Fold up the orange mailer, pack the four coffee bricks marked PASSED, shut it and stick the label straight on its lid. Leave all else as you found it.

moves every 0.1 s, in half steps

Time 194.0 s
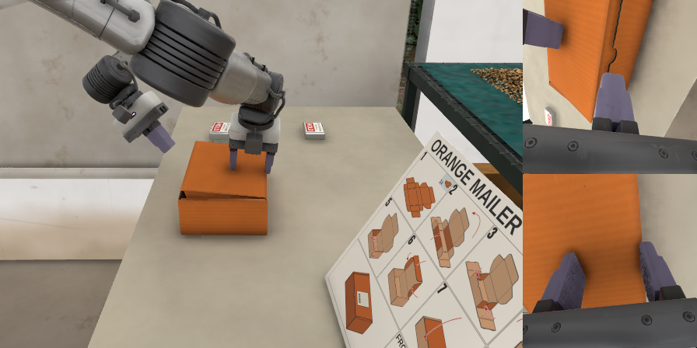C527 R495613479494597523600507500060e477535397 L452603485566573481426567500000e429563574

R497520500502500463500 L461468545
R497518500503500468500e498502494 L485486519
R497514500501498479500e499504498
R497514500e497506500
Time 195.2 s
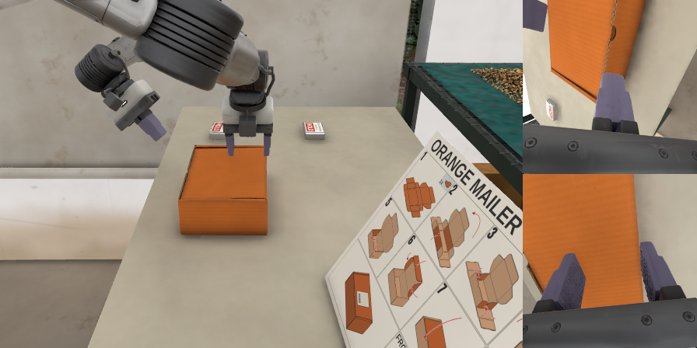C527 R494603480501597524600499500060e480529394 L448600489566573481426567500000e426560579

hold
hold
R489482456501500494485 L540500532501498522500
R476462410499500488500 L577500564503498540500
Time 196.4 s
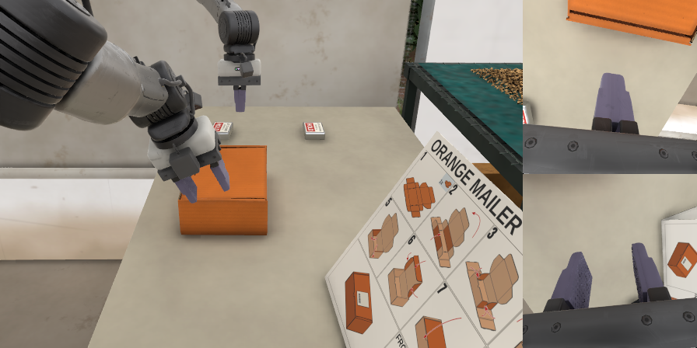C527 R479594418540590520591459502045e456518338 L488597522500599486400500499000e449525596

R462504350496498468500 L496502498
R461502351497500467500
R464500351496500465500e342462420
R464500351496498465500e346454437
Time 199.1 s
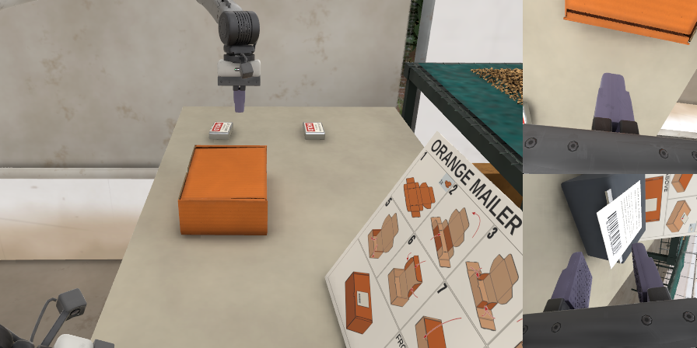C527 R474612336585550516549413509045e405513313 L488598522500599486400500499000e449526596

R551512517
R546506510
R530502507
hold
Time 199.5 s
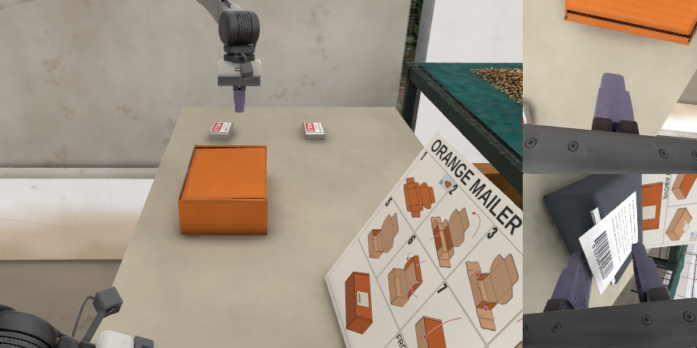C527 R482613338585550516549414510045e410516315 L488598522500599486400500499000e449526596

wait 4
R500500500500500500460
R500500500500500500460
R500500500500500500460
hold
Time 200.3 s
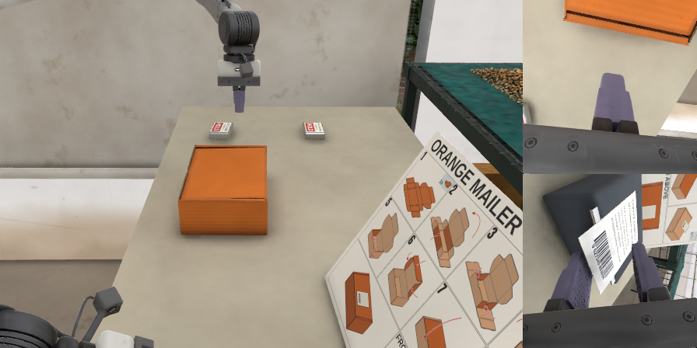C527 R482613338585550516549414510045e410516315 L488598522500599486400500499000e449526596

hold
R500500500500500500462
hold
hold
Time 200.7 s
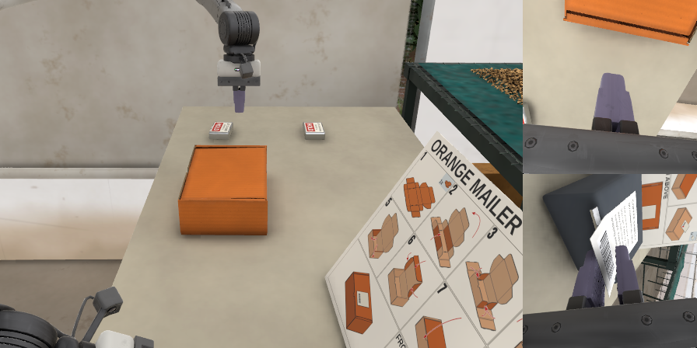C527 R482613338585550516549414510011e410516315 L488598522500599486400500499000e449526596

hold
hold
R499490498500500500500
R499466498
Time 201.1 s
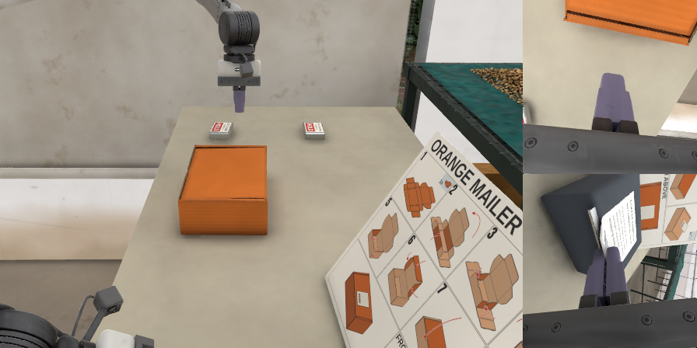C527 R482612338585550516549413509000e410516314 L488598522500599486400500499000e449526596

R497438500
R494418499
R496414518
R499422551500502500500
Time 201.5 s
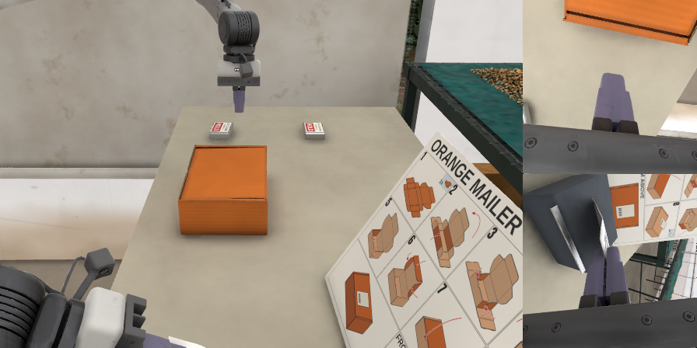C527 R481597338585550516549413510000e401506311 L488598522500599486400500499000e449526596

R498446590500504500500
R498474615502504499500e528510504
R498494628502504499500
R500500634499504498500
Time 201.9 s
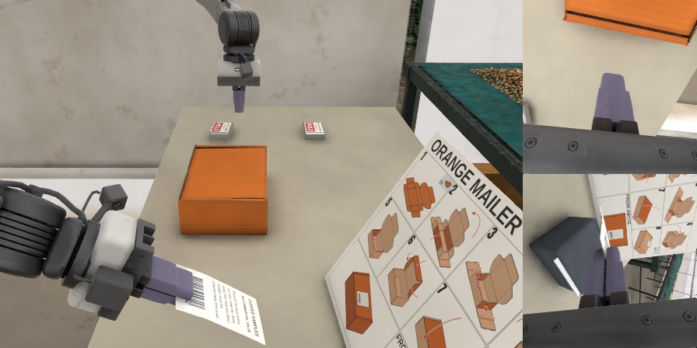C527 R481590360586550514549413508000e405507311 L488598522500599486400500499000e449526596

R497504636500506500500
R497502636500506500500
R497502634500506500500e587574547
R498500635500504500500e591578559
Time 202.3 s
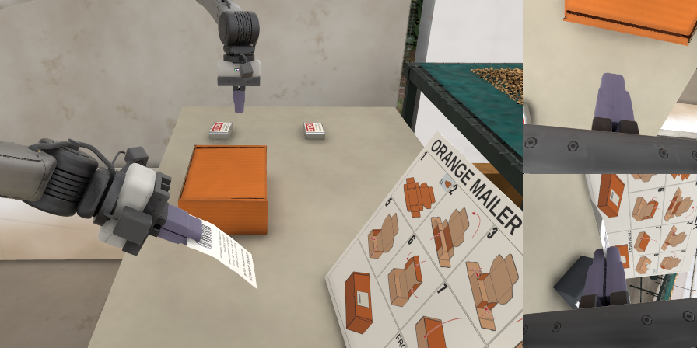C527 R480590384586550510549413506000e421520319 L488598522500599486400500499000e449526596

R498500635500504500500e591582572
R498500635500506500500e583586585
R497500634500506500500e576586598
R497500634500506500500e567584607
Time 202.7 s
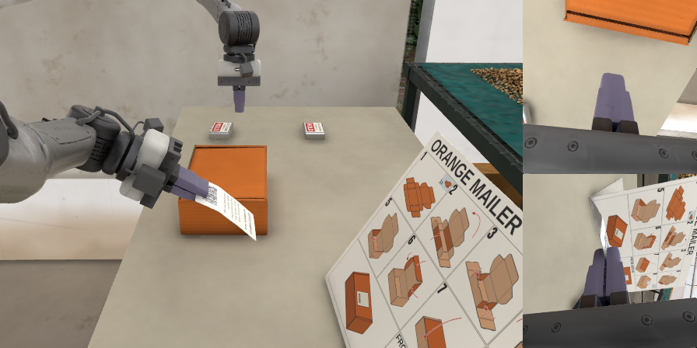C527 R480590415586550507550413504000e438538335 L488598522500599486400500499000e449526596

R497500634e559582616
R497500634500504500500e550574623
R499500632500506500500e542568629
R497502631500506500500e531558632
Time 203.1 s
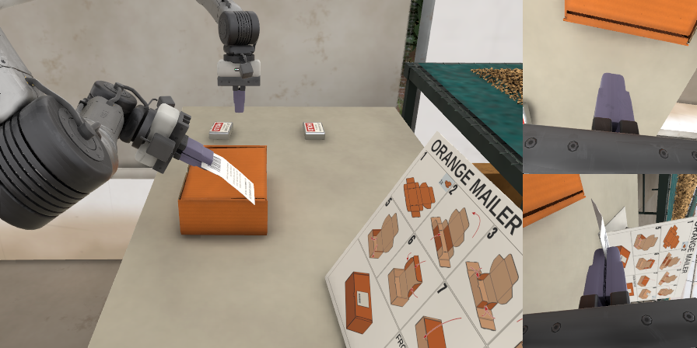C527 R479590442586550503550413503000e449553361 L488598522500599486400500499000e449526596

R497504624502504499500e522548627
R497508614500504500500e512538617
R496514599500504500500e505530605
R497518591500504500500
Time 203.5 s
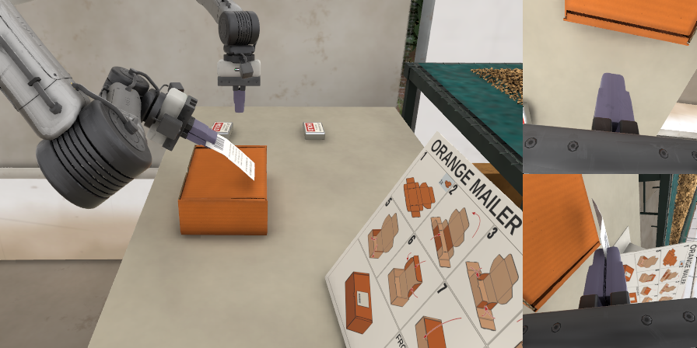C527 R479591463587550501550413501000e452562385 L488598522500599486400500499000e449526596

R497516565
R500508533
hold
hold
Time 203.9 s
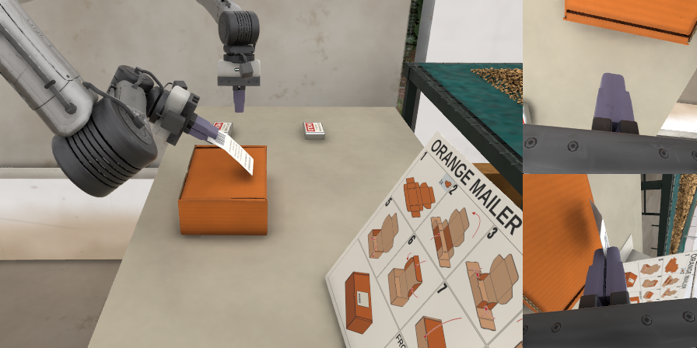C527 R478594475587550499550413500000e451564394 L488598522500599486400500499000e449526596

hold
hold
R497508500 L503498462503500500500
R496516498 L509498423507500500500
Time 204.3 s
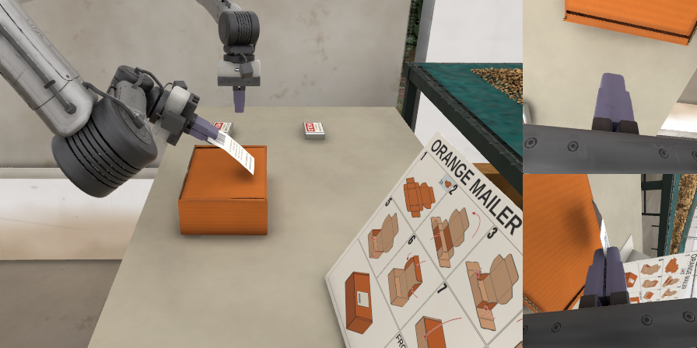C527 R478594475587550500550413500000e451564394 L488598522500599486400500499000e451527594

R495524496 L509496397509502498500
R498528497 L509496400509500498500
R496530501 L508496403509500498500
R493528500 L510496404509500498500e558538415
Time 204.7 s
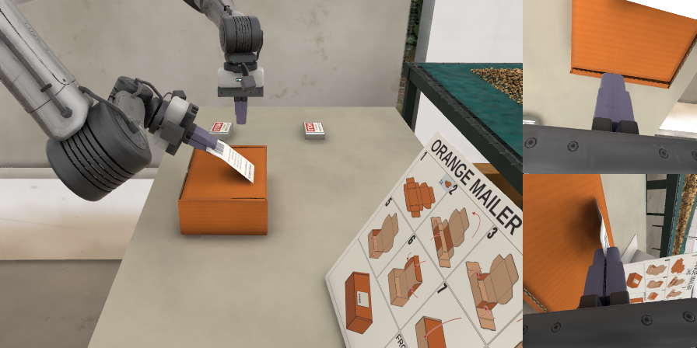C527 R477599474587550499550413500000e449566394 L490597502501600492400501499000e462538579

R489528499 L509496400509500498500
R487528500 L510498404506500498500
R488530501e492504503 L508510415506500498500
R488530501 L506528430506500498500
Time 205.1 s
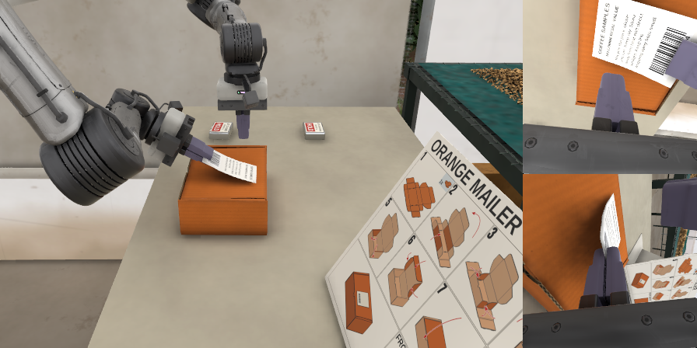C527 R475606474587550500550413500000e446567395 L492597481502600498400502500000e472544561

R490528500 L503548458
R490526500 L499560483
R494516502 L498544501
hold
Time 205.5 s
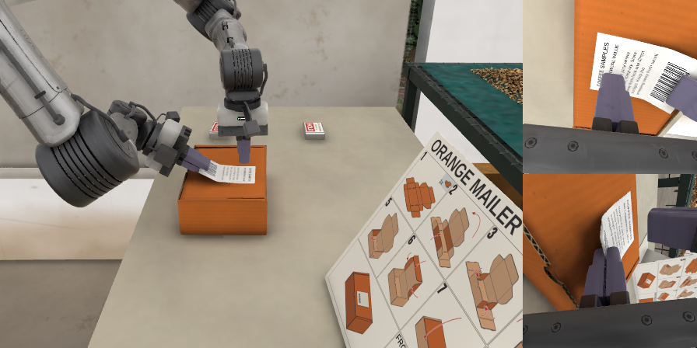C527 R473611474587550499550413500000e444569396 L492607475503600500400503500000e472549553

hold
R500500500
hold
hold
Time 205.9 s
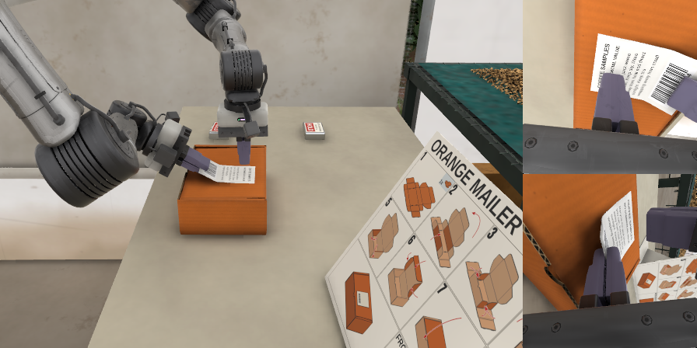C527 R473611474587550499550413500000e444569396 L492607475503600500400503500000e472549554

R500500500500500500514 L500524500
L500544500
L497550500
L500534500
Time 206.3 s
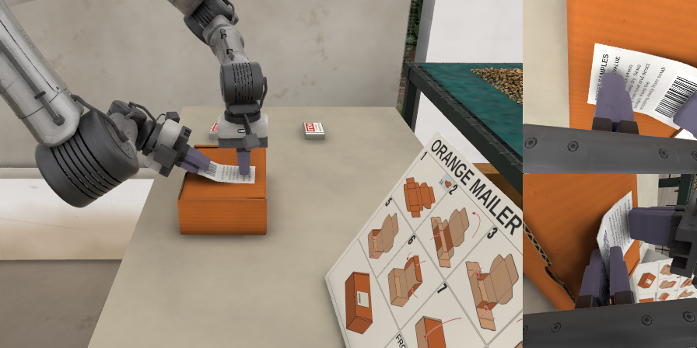C527 R473611474587550499550413500005e444569396 L492613475503600500400503500000e470552552

L501520502
R498500501
R486500501 L498504501
R473498501 L493492500
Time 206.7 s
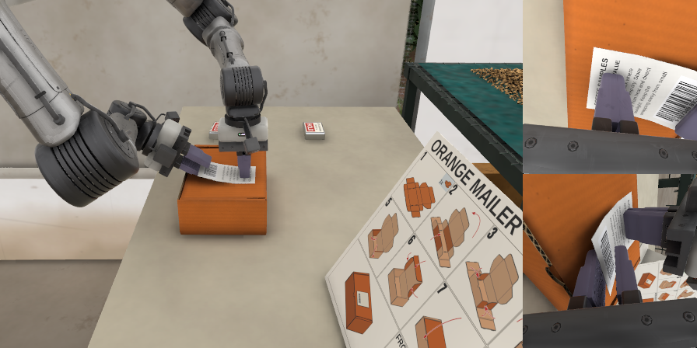C527 R473611474587550499550413500014e444569396 L492614475503600500400503500000e470552552

R462494499 L466488501
R457488500 L438492502
R442472500e487506500 L446510502
R434458493e473512491 L474524500
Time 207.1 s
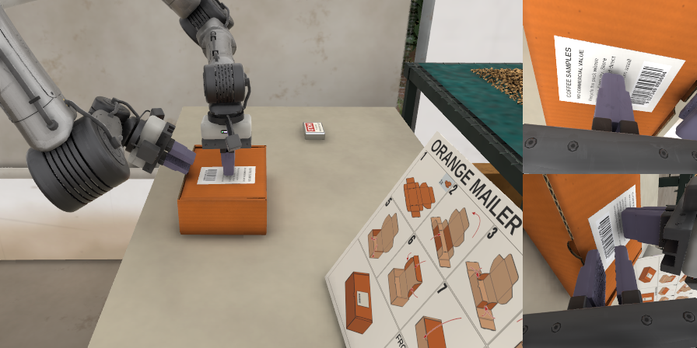C527 R463608474587550500550413500014e441571396 L483614475503600500400503500000e467554554

R459464456e468510452 L496522498
R490482415500500500500 L500514497
R509492387 L500502497
R513492386 L494492499
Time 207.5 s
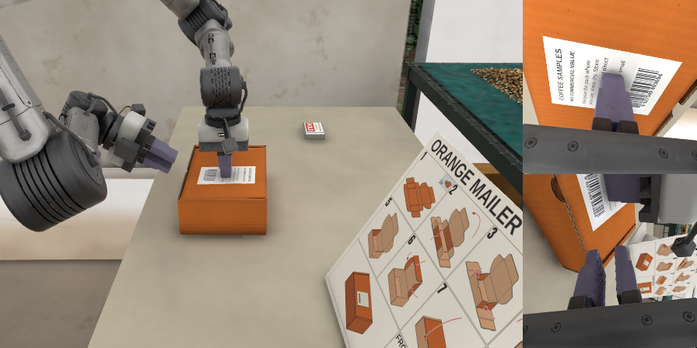C527 R459603461587550500550413500014e436570381 L483615475503600500400503500000e466554554

R512490387e501460390 L466488498
R511490390e499452394 L439492499
R509490390e492448395 L446510499
R508494395e485448403 L474524500
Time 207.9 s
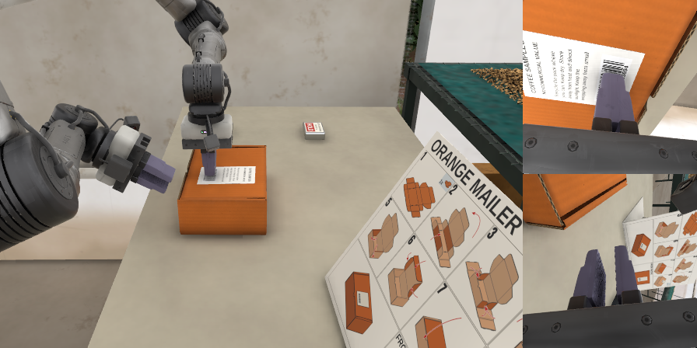C527 R461601441587550500550413500014e436561359 L475613475503600500400503500000e464556555

R509496433 L496522501
R506498475
L500502500
L500486500
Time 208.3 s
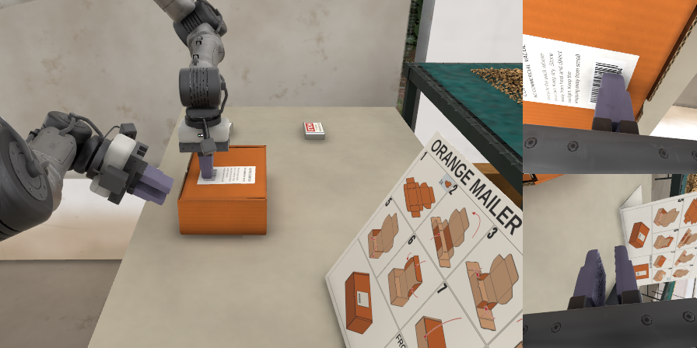C527 R462600429587550500550413500014e434556351 L473615475503600500400503500000e463556555

L503456500
L506432501e523474507
L506448501
hold
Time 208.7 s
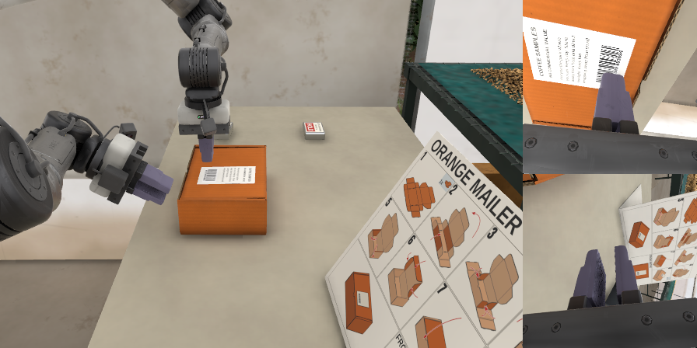C527 R462600429587550500550413500014e434556351 L474605475503600500400503500000e466553556

L498500501501500502500
hold
R500500500
R500500500500500500540 L503494500500500500540
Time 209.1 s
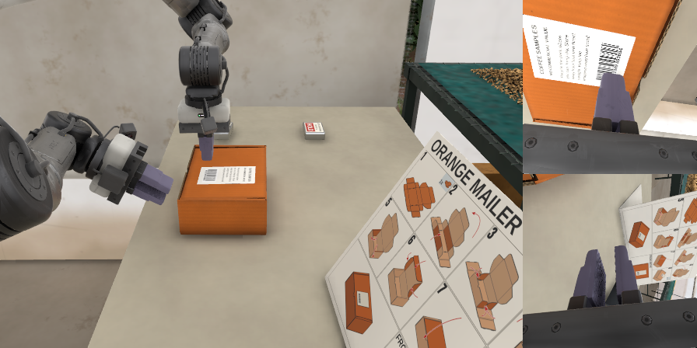C527 R462600429587550500550413500014e434556351 L474605475502600500400502500000e467553556

R500500500500500500540 L517468509498500501540
R500500500500500500540 L532444528497500500540
R501500502500500500540 L539452563494500499540
R501500502500500500532 L531480592493500500540
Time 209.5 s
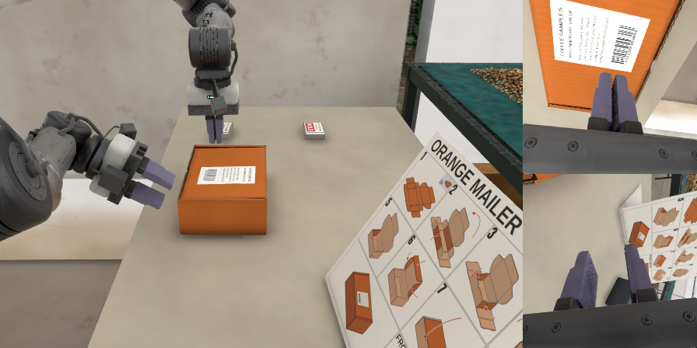C527 R462600429587550500550413500036e434556351 L479597481503600498400503500007e468547563

L523500608492500503540
L523504608490500503540
L525504607491500502535
L523502608491500502500
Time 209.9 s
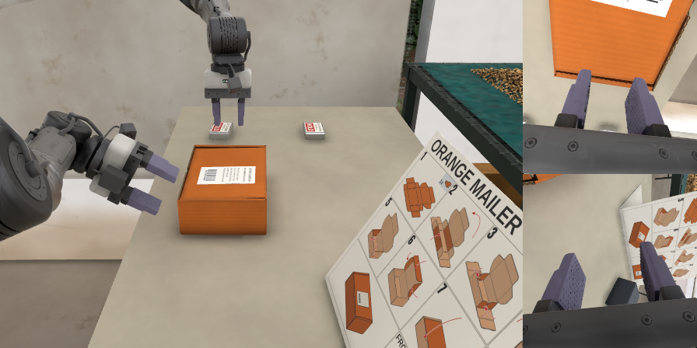C527 R462600429587550500550413500059e434556351 L484597503501600492400501500043e459536583

L523502608491500502500
L523502601491500502500
L514502565
L504502525
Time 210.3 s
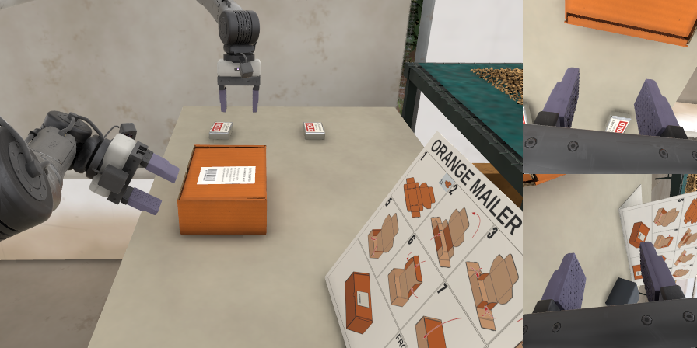C527 R462600430587550500550413500059e434556351 L488597522500599486400500500060e449525596

hold
L500500497
hold
hold
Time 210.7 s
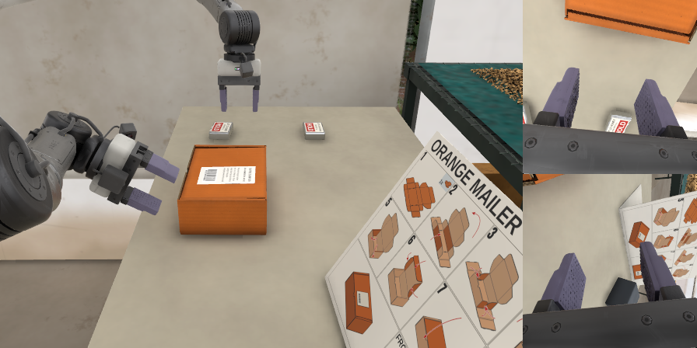C527 R462600429587550500550413500059e434556351 L488597523500599486400500500060e449525596

hold
hold
hold
hold
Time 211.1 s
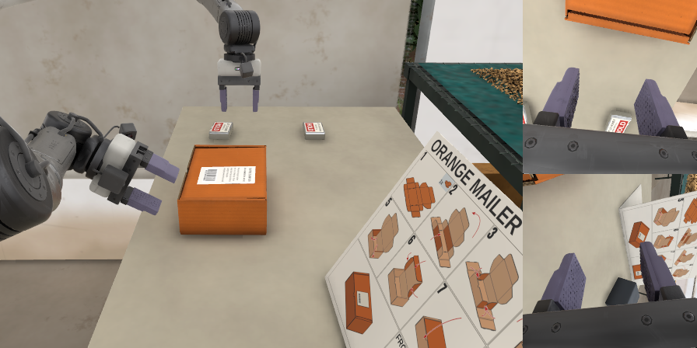C527 R462600429587550500550413500059e434556351 L488597522500599486400500500060e449525596

hold
hold
hold
hold
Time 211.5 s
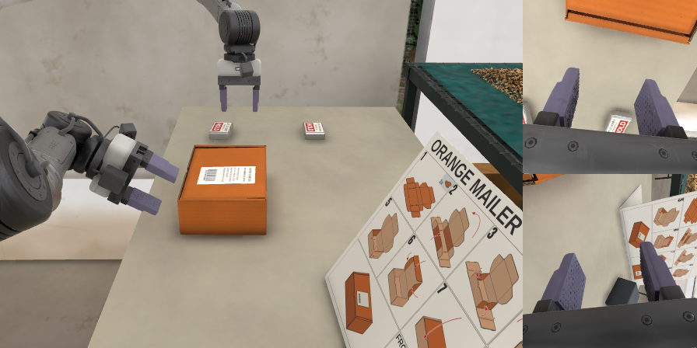C527 R462600429587550500550413500059e434556351 L488597522500599486400500500060e449525596

done
